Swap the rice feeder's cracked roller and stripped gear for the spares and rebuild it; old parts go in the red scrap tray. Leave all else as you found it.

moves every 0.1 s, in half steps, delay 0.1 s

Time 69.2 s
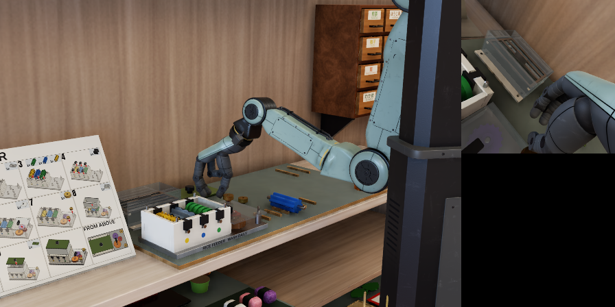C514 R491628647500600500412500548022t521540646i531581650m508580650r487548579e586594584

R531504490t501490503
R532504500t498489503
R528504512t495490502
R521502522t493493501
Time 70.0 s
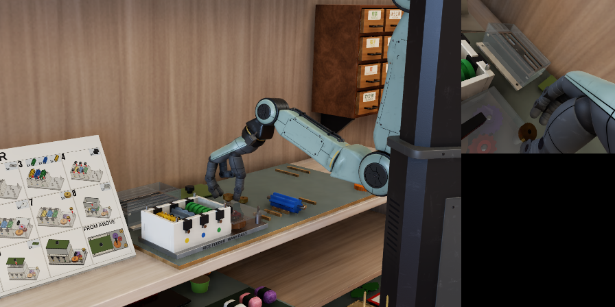C514 R498629651500600500412500548038t518524650i531581650m508580650r487548579e587595585

R474500506t500508499
R473498496t503508499
R476500486t505507499
R483500476t508506499
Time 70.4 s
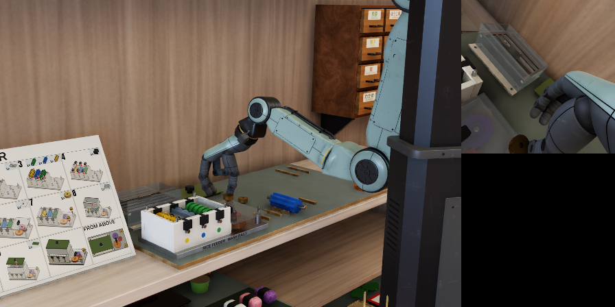C514 R493628652500600500412500548031t512531648i531581650m508580650r487548579e584594587

R490502469t509502500
R504504466t509497501
R516504470t507494502
R525504478t505491502
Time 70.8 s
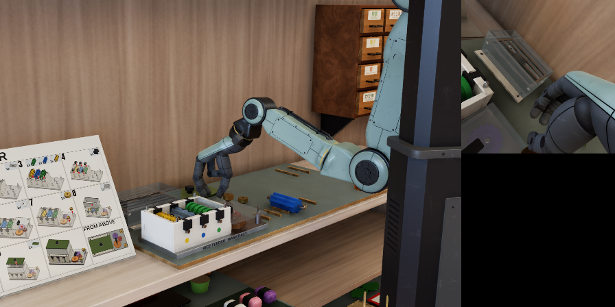C514 R491628647500600500412500548022t519540646i531581650m508580650r487548579e585594585

R530504489t501490503
R533504501t498489502
R530502513t495490502
R521502522t493493501
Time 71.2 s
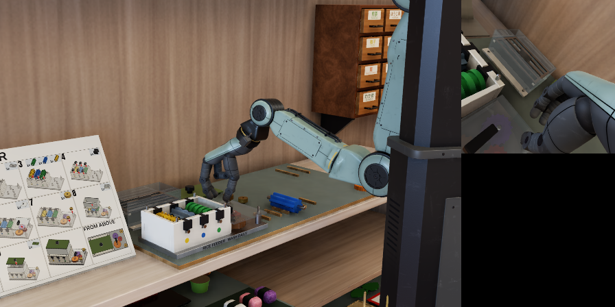C514 R497628645500600500412500548031t527531649i531581650m508580650r487548579e590595582

R510502527t491498500
R499502529t492502499
R489500526t493506499
R487498518t496508499
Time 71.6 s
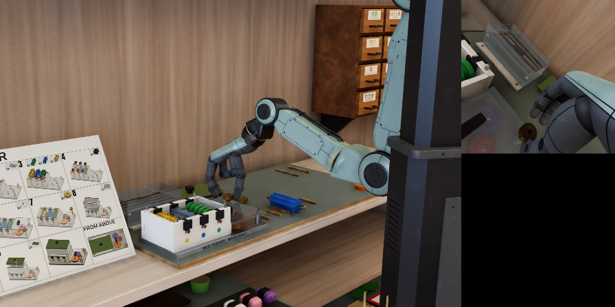C514 R498629650500600500412500548039t520523650i531581650m508580650r487548579e588595584

Rt500509499
R500500500t502507499
Rt503506499
Rt504506499
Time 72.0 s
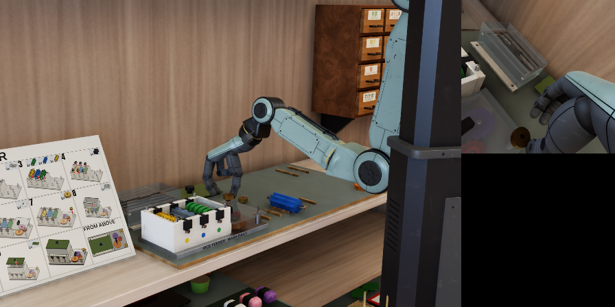C514 R497629652500600500412500548032t515530649i531581650m508580650r487548579e587594586

R490500500t505505499
R477500501
R472500495t506504500
R474500484t507503500
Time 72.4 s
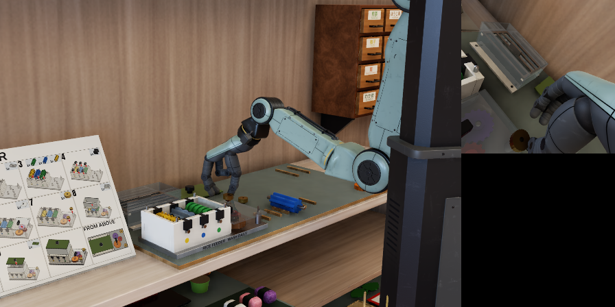C514 R494629653500600500412500548029t515533648i531581650m508580650r487548579e585594587

R481500475t508501501
R490502469t508497501
R503504468t506494502
R517504473t504492502
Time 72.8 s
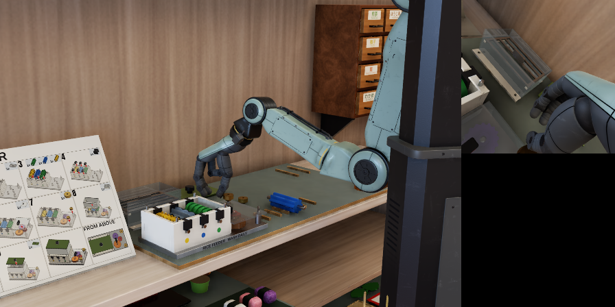C514 R491628649500600500412500548022t521539647i531581650m508580650r487548579e584594586

R525504481t501491502
R530502489t498490502
R530502502t495491501
R527502514t494493500
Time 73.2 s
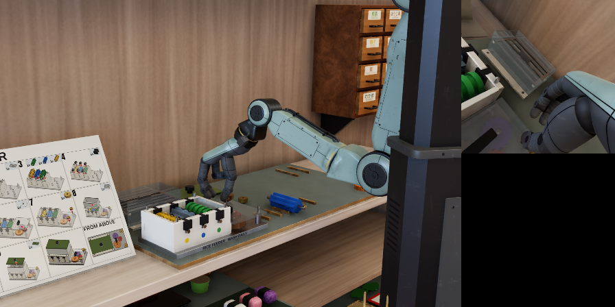C514 R495628644500600500412500548029t526532649i531581650m508580650r487548579e589595582

R521502522t493497500
R510502527t494501500
R498500528t496504499
R486500524t498505499
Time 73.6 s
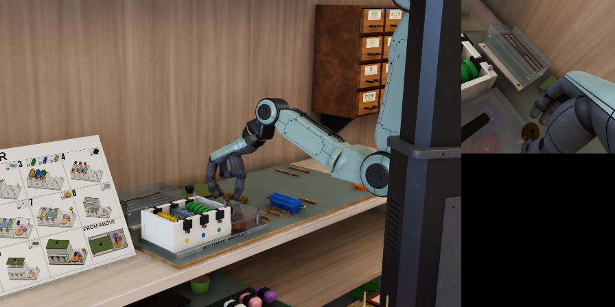C514 R499629649500600500412500548037t519525650i531581650m508580650r487548579e589595583

R479500517t500505499
R474500506t502506499
R473500496t504506500
R476500486t505504500
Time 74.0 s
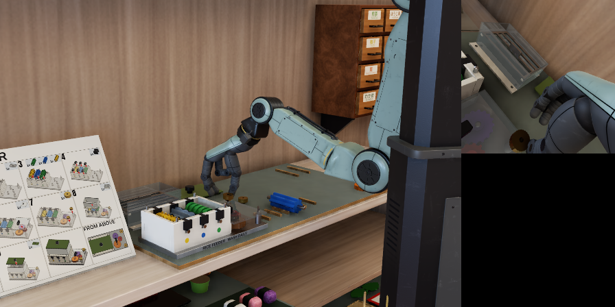C514 R494628653500600500412500548031t514531648i531581650m508580650r487548579e584594587

R481502475t507502500
R491502467t507498501
R506502467t506494502
R517502473t503492502
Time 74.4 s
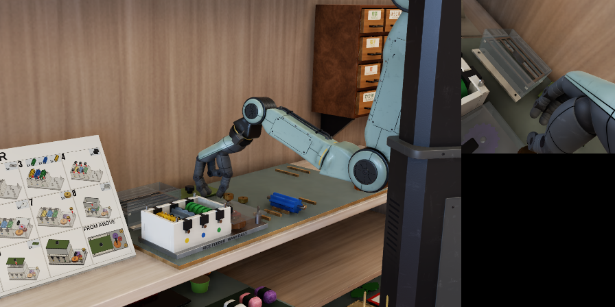C514 R490628648500600500412500548023t521539647i531581650m508580650r487548579e585594585

R525504481t501491502
R530504492t498491501
R534502500t496493501
R539502508t494496500
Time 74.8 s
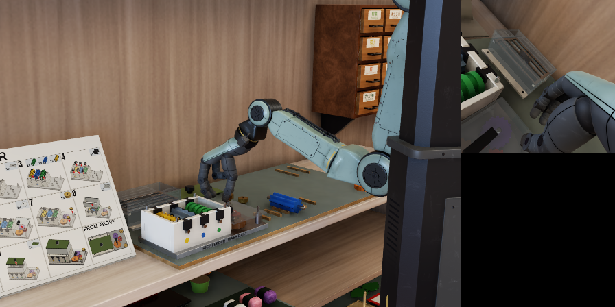C514 R495629644500600500412500548030t526531649i531581650m508580650r487548579e588595583

R530502506t494499500
R513500502t497502499
Rt499504499r500500501
hold
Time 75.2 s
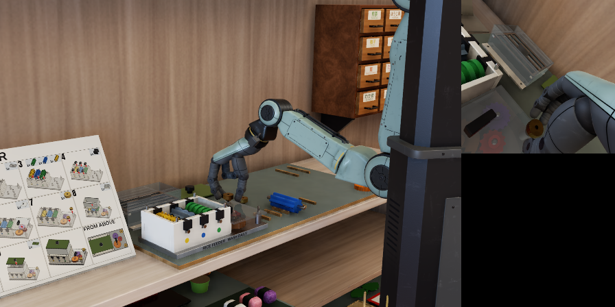C514 R501629646500600500412499548033t519529649i531581650m508580650r487548579e592595581

Rt501501500i500499500
R498498499t500503500i500495500m500496500
R498496499t500504500i500495500
R497496500t500504500i500494500m501496500
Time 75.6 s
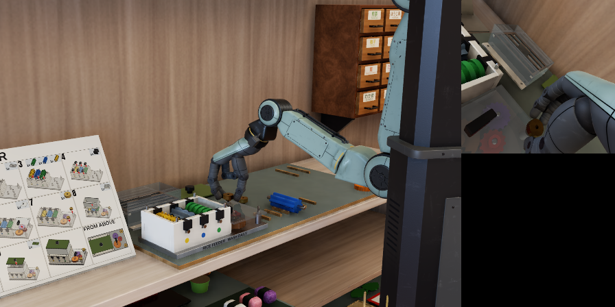C514 R500628645500600500412500548027t519532648i531578650m508578650r487548580e591595581

Rt500504500i500494500m501496500
R500500500500480500500t500499500i500494500m500496500
R500500500500454500500i500499500m500495500
R500498500500440500500m500495500
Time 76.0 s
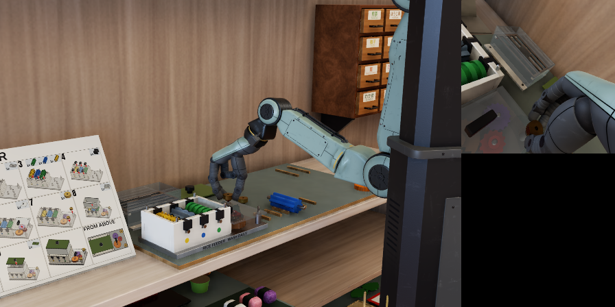C514 R500628645500600500408500538022t519533649i531573651m508574650r487548580e590595583

R502498501498432499500t501504500i500496499m500500499
R502498501498428499500t501508499i499494499m500499499r500500498
R500498500498426499500t501511498i499492498m499497498r500500496
R500496500500434500500t501511497m499496498
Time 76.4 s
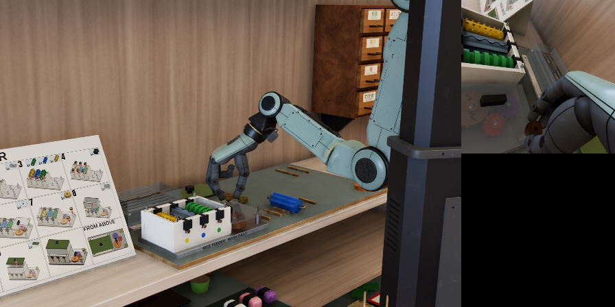C514 R500628645500600500400500494020t519533649i531573651m508573649r487548579e585594590

R500494503499462502500t501512497i499492497m500495498r500500496
R500492503r500500497
R500490500498500499500i498491498m500496499r500500497
R500488500r500501497
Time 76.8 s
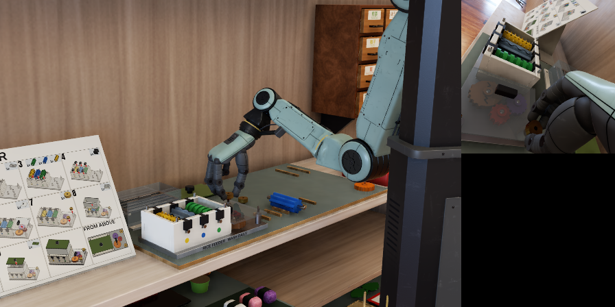C514 R500627645499600500407499463018t520535649i532572650m508572649r487548574e580591597

hold
Rr500501497
hold
Rr500501497
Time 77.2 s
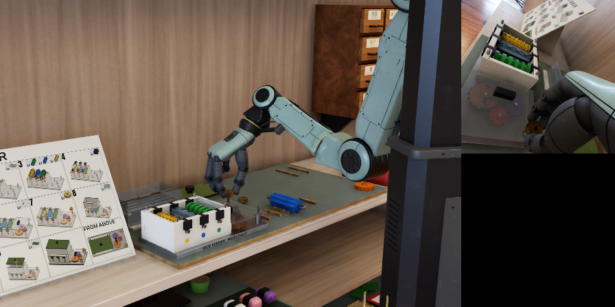C514 R500626645500600500407500464018t519535649i531572651m508572649r487550570e579591598

R500496500
R500486500
R501476506500502500500i498491497r499502499
R502474521500512500500
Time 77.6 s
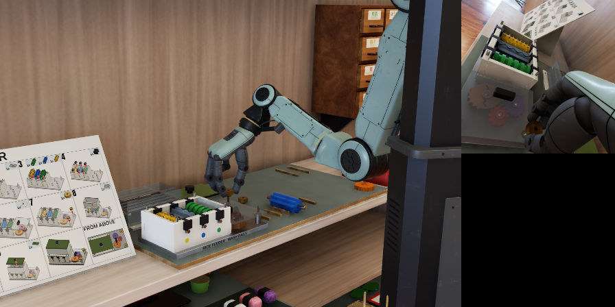C514 R500624646500600500407500464018t519534649i531572651m508572649r487550568e579591598

R504478537500522500500
R504490549498530499500
R505498559498534499500
R504502561498536499500
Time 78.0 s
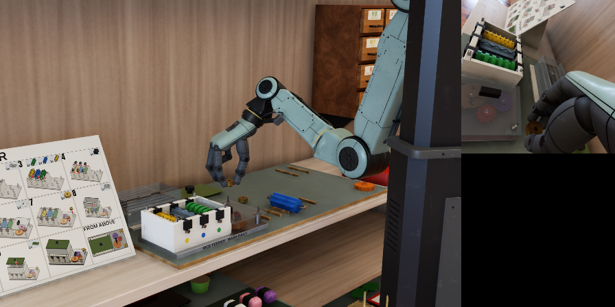C514 R501620653500600499402500478018t519534649i531572651m508571649r486552567e579590600

R504514557500534500500
R503550544500526500500
R502574528502518501500
R502574511m500497500
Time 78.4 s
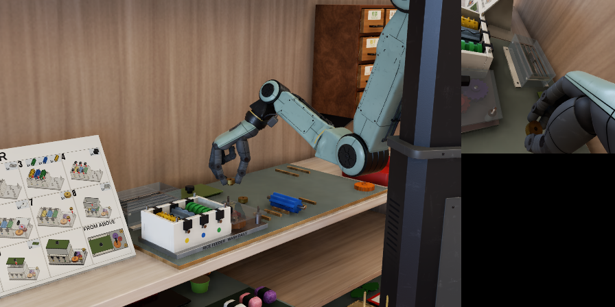C514 R501625665500600497400500502018t519534649i531572651m508571649r486552567e579590603

R502560501
R501542498
R501526498t500507498i499494498m500498499
Rt500502500i500499500m500500499
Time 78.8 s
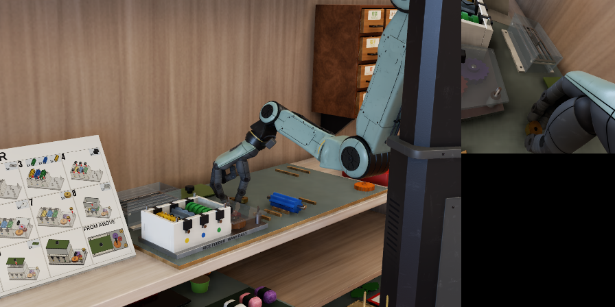C514 R502639667500600498400500506018t519534649i531572651m508572650r486552567e581591600

Rt500499500i500501500
Rm500501500
Ri500501500m500501501
Rt500499500i500501500m500502501
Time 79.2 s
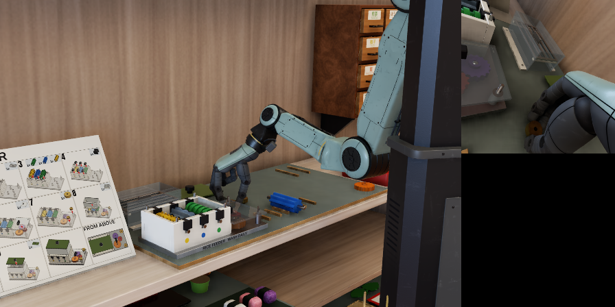C514 R502640666500600498400500506021t519532649i531573651m508572650r486552567e581591600

Rt500497500i499504500m500505500
Rt501493499i499509499m500509499r500498504
Rt501493500i499510499m500509500r501497508
Rt500497500i500507499m500506500r501497508
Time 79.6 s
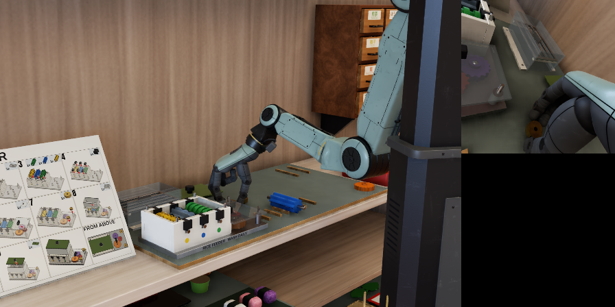C514 R502640666500600499400500506033t519528648i531579651m508579650r486551570e581591600

Rt500501500r500499507
Rt500503500r500499505
hold
Ri500499500
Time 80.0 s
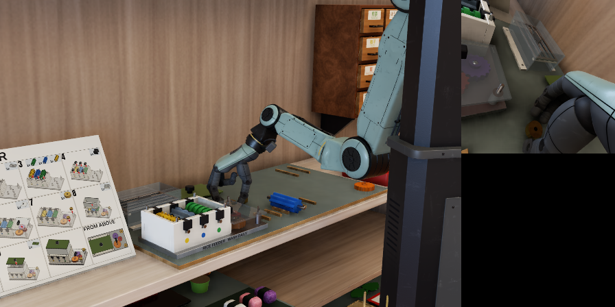C514 R502640666500600499400500506036t520528649i531584650m508583650r487548579e581591600

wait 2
R500488500
R500476500
R500458500
R500442497498502499500t500499500i500502500m500502500
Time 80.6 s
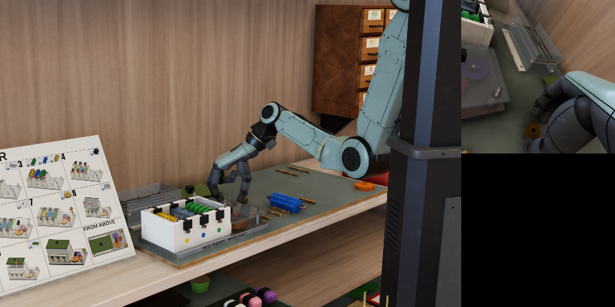C514 R502637666500600499400500506036t520528649i531583650m508583650r487548579e581591600

R498428489498508499500t500495500i500506500m500506500
R497424473500514500500t500492500i500509500m500509500
R497450452500522500500t500493500
R496482436500530500500
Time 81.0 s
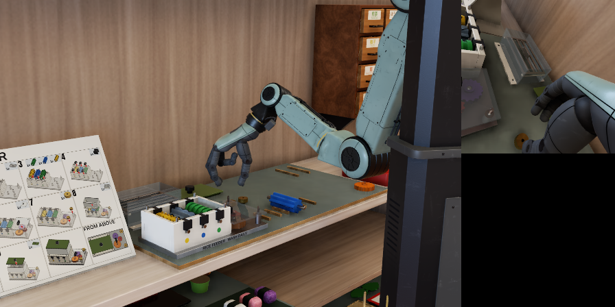C514 R501622664500600499401500512046t519524649i531589650m508589650r487548579e581591599

R494498428501536498500
R494502428501536498500
R494502428500534500500
R495500431500534500500
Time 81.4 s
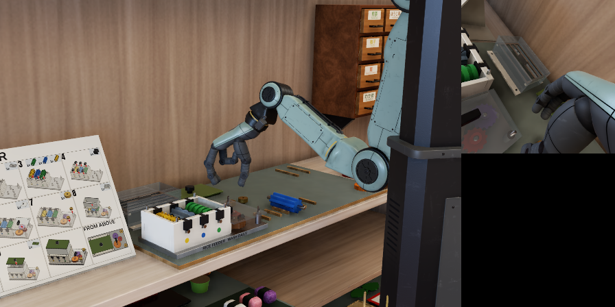C514 R500620649500600499407500537054t519520649i531593650m508593650r487548579e587594586

R495500431500536500500
R495500431500534500500
R494502435500530500500
R496502446500526500500
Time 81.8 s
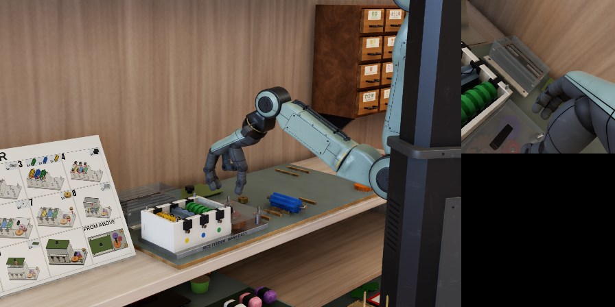C514 R499620631500600500422500563054t519520649i531593650m508593650r487548579e595596576

R498506464498518499500
R498510482498510499500
hold
R501504498
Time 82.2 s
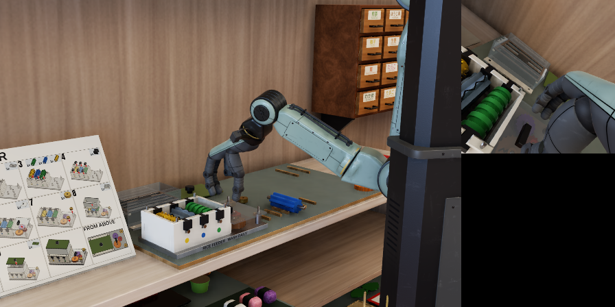C514 R499621624500600500431500572054t519520649i531593650m508593650r487548579e596596575

hold
R500500500
R500500500
R500510500
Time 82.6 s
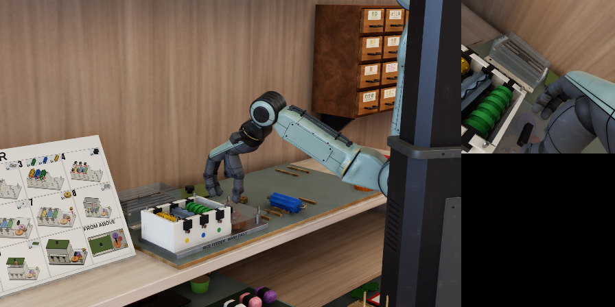C514 R499621624500600500431500572054t519520649i531593650m508593650r487548579e597596575

R500520500
R500528500
R500530500
R500524500
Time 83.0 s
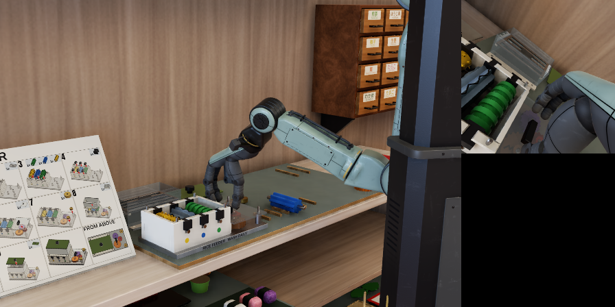C514 R499626624501600500431501572054t519520649i531593650m508593650r487548579e598596575

R500514500
hold
hold
Rt500503500i500498500m500498500
Rt500506500i500495500m500495500
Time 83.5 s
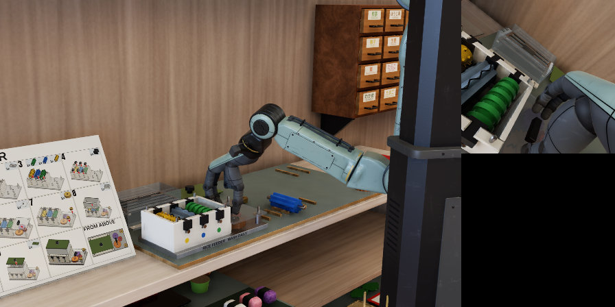C514 R499629624500600500431500572053t519520649i531592650m508592650r487548579e599596574

Ri500495500m500495500
Rt500505500i500495500m500495500
Rt500504500i500495500m500495500
Rt500504500i500495500m500495500
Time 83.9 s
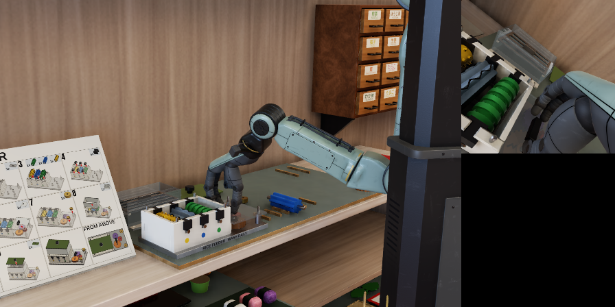C514 R499629624500600500431500572040t520527649i531586650m508586650r487548579e599596574

Rt500504500i500495500m500495500
Rt500499500i500498500m500498500
Rt500504499m500498499
Rt501510498i500497499m500496498r500501497
Rt501514497i499495499m500495498r500500496
hold
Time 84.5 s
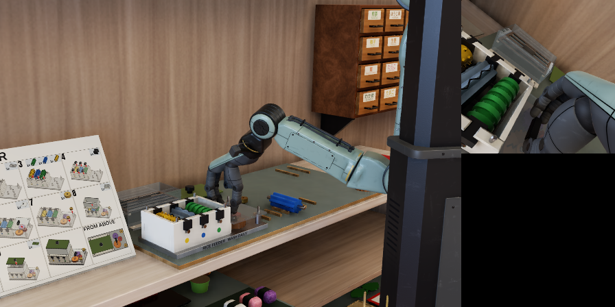C514 R499629624500600500431500572035t520528649i531583650m508583650r487548579e599596574

Ri499493498m500494498r500500497
Rr500500497
Rr500500497
R502498501i499494499r500501497
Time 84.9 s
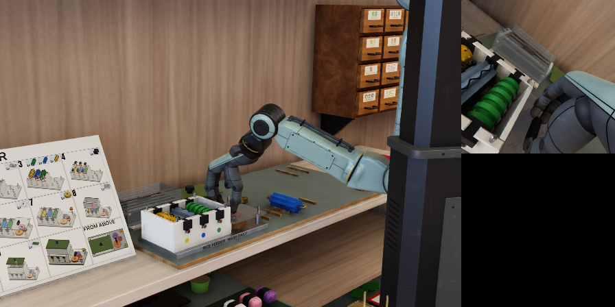C514 R499629624500600500431500572034t520530648i531582650m508583650r487548574e599596574

R502488501r500501497
R500474500
R499456502r500501497
R500440503
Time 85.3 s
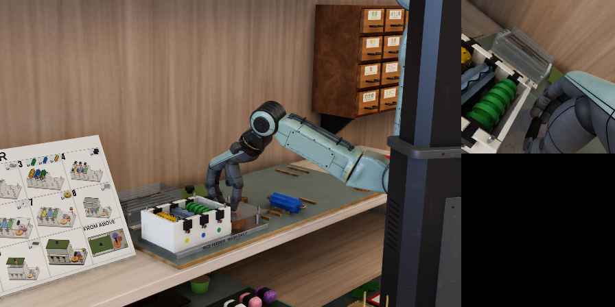C514 R499626624500600500431500572034t520530648i531582650m508583650r487549570e598596574

R503426517
R508424537r500502499
R515452569
R522486594
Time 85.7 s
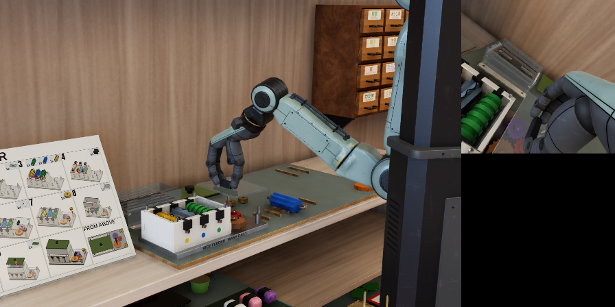C514 R500610630500600500431500572034t520530648i531582650m508583650r487551568e590595579

R526502606
R525502608
R526502606
R524504605
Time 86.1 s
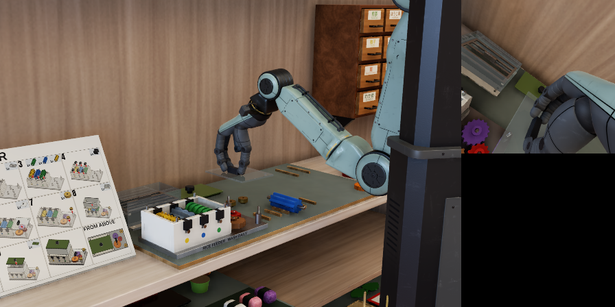C514 R505610651500600499430501572034t520530648i531582650m508583650r487552567e587594585

R524504605503498500500
R526504606
R526504606
R525506603
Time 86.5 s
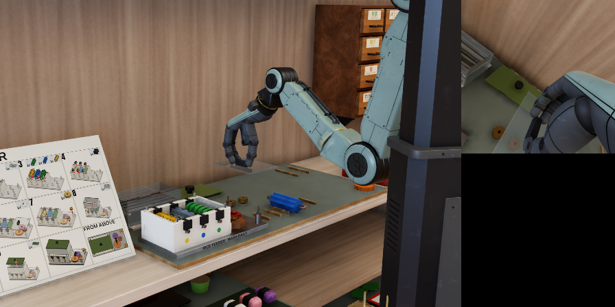C514 R511611674501600499430501571034t520530648i531582650m508583650r487552567e582592596

R523520599
R520540587
R513570555
R506592523502500501500
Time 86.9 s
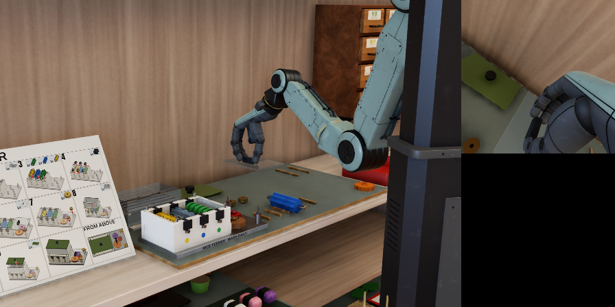C514 R516618698501600499430501571034t520530648i531582650m508583650r487552567e580588609

R502588504
R500568497
R498546496
R498530496t500509498i499495499m500495499
